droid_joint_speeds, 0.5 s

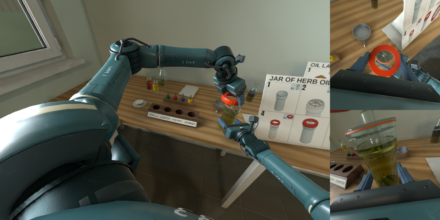R joints 65 -8 -94 39 -133 -10 26, 639 207 51, 57 81 -17, 82 -58 0, 62. L joints 105 47 -102 92 -97 58 32, 610 211 194, 54 -18 -82, -30 -95 0, 82. Torso joints 343. Base. Head 48 38. Camera 87 64 484, 53 58 -62, 74 -67 0

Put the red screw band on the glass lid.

[0.00, 0.00, 0.00, 0.01, 0.00, 0.00, 0.00, 0.53, -0.10, -0.13, -0.02, -0.19, -0.02, -0.10, -0.04, 0.33, -0.002, 0.000, 0.000, 0.000, 0.00, 0.00]
